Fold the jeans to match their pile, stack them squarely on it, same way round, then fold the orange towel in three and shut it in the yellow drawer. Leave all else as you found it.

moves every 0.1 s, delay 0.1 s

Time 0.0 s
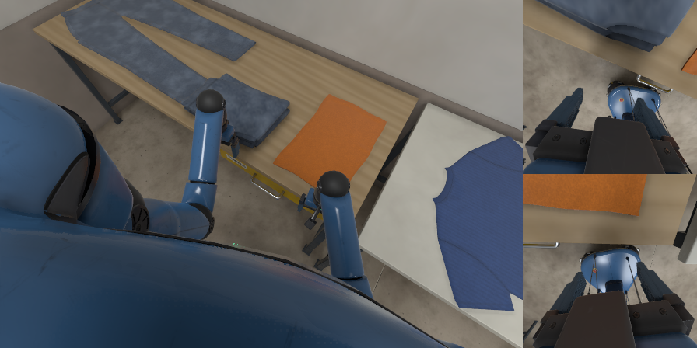C563 R543697312500600500592500462094e552652234 L463684366500600500592500462094e456649291 E523563

hold
E510495
E535481
E568463
E597448
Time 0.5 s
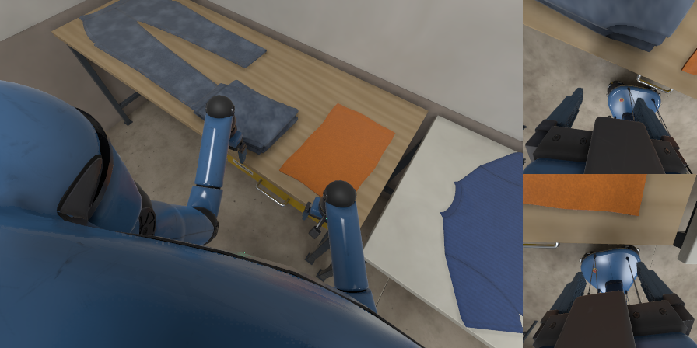C561 R549698308500600500589500455094e552653229 L474685368500600500589500455094e461650293 E527561

E613440
E610441
E590452
E556470
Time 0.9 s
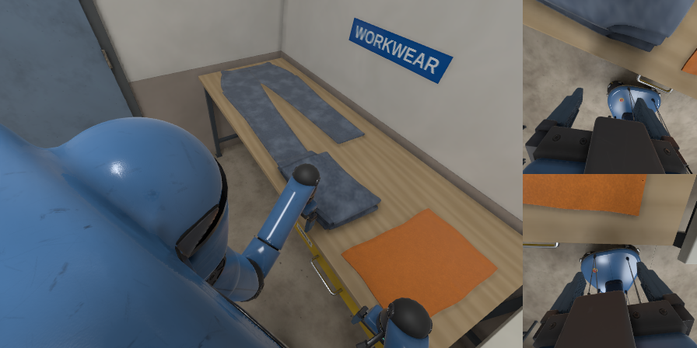C547 R577703274500600500559500419094e544657202 L537689361500600500559500419094e491654301 E554546

hold
hold
hold
hold
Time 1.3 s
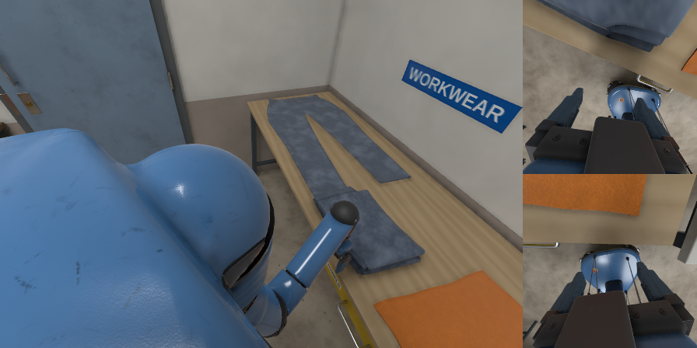C542 R583704261500600500547500412094e540659195 L555691354500600500547500412094e501656300 E562542

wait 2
R507494496501500499467 L502495503501500499467
R516488491501500497500 L504490506501500497500
R525481486502500496500 L507485509502500496500
R532476482503500495500 L509481511503500495500
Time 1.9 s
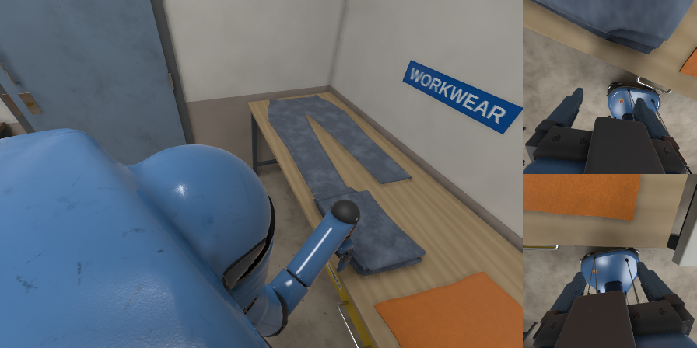C542 R586702259502600501547500412094e540659195 L556689355502600501547500412093e502656301 E562542

R535474481503500494500 L509479512503500494500
R535474481503500493500 L509478512503500494500
R535474481503500494500 L510478512503500494500
R535474481502500494500 L510479512503500494500
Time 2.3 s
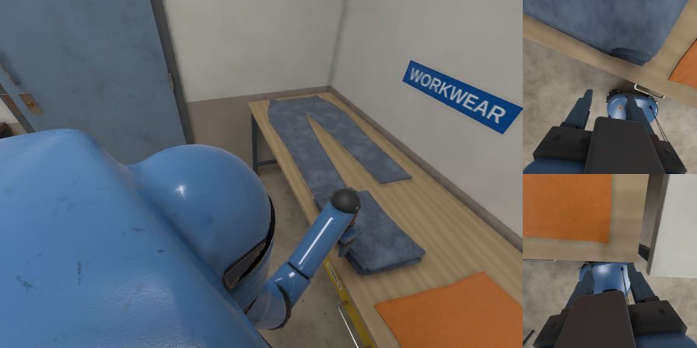C542 R601691251510599506547500412061e541659194 L560680360510599505547500412061e504654304 E562542

R535474481502500494500 L509479513504500494500
R535474481503500494500 L509479513503500494500
R535473481503501494500 L510479512503500494500
R535473481503501493500 L510478512503500494500
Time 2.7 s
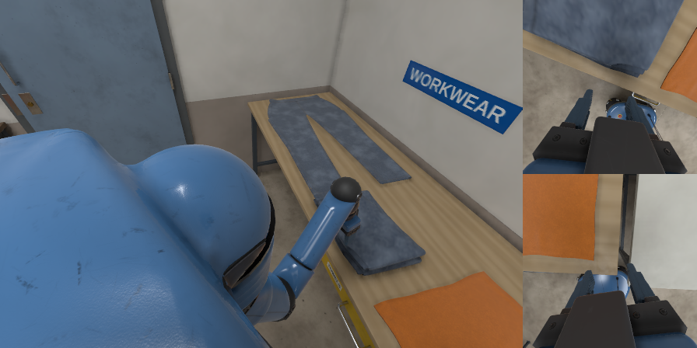C542 R616679243519598511548501412061e547658196 L565670366519598510547500412061e507653308 E562542

R535474481503500493500 L510478512503500494500
R534474481503500494500 L509479512503500494500
R534473481502500494500 L509479512503500494500
R535473481502500494500 L509478513504500494500
